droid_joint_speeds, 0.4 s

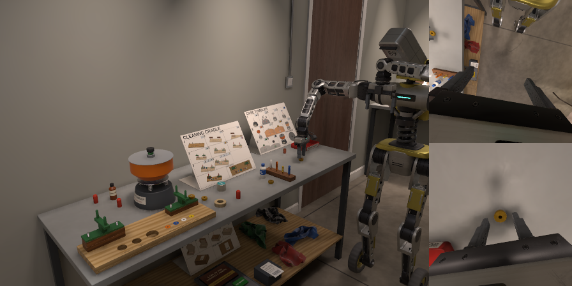R joints 84 93 -122 106 78 -54 97, 277 -471 39, 0 0 -100, 99 17 0, 50. L joints 116 8 -80 106 -61 95 -79, 276 -38 392, 0 0 -100, 0 100 0, 110. Torso joints 476. Base. Camera 1943 684 773, -61 -73 -31, -76 65 -3

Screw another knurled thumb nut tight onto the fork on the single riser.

[-0.11, -0.14, -0.08, -0.12, -0.01, 0.20, 0.04, 0.54, 0.00, 0.00, 0.00, 0.00, 0.00, 0.00, 0.00, 0.00, 0.000, 0.000, 0.000, 0.000]
